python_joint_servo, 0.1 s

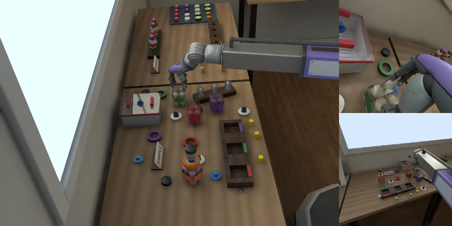R joints 36 90 258 -22 -59 37, 706 -531 100, 0 -1 -100, 39 -92 0, 45, tips 15 15 123, 24 75 123, 6 75 124, -8 32 78, -18 32 71. Torso joints 684. Base. Camera 1133 753 1071, -22 -74 -64, -93 35 -9
arm.servo_j([0.626, 1.567, 0.258, -0.378, -1.023, 0.648])
arm.gripper.move(0.045)
arm.move_thumb(0.015, 0.015, 0.123)
arm.move_index(0.024, 0.075, 0.123)
arm.move_middle(0.006, 0.075, 0.124)
arm.move_ring(-0.008, 0.032, 0.078)
arm.move_little(-0.018, 0.032, 0.071)
torso.move(0.684)
base.move(0.000, 0.000, 0.000)

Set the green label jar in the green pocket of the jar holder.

arm.gripper.move(0.029)
arm.move_thumb(0.017, 0.035, 0.118)
arm.move_index(0.022, 0.066, 0.122)
arm.move_middle(0.006, 0.066, 0.121)
arm.move_ring(-0.008, 0.031, 0.074)
arm.move_little(-0.016, 0.031, 0.067)
